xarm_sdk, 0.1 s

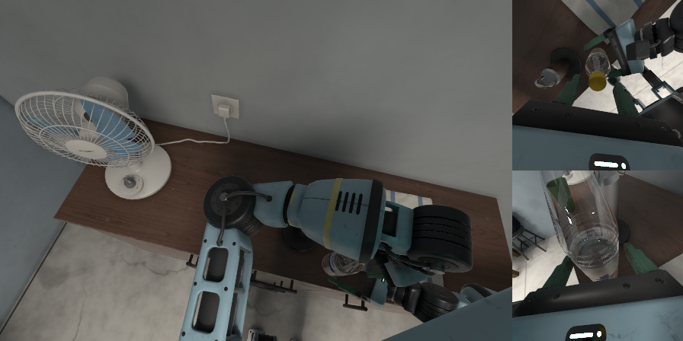R 393 6 75, 28 83 -47, 95 -32 1, 92. L 391 5 219, 0 1 -100, -87 -49 0, 60. Camera 270 248 745, 44 5 -89, 22 -97 6
right.set_servo_cartesian([393.0, 6.0, 74.5, 179.0, -61.7, 72.4])
right.set_gripper_position(713)
left.set_servo_cartesian([391.0, 5.2, 219.4, -179.8, 0.3, -60.7])
left.set_gripper_position(461)

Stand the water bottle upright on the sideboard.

right.set_servo_cartesian([392.9, 6.0, 74.5, 179.0, -61.7, 72.4])
left.set_servo_cartesian([390.2, 6.6, 227.9, -179.8, 0.3, -61.2])
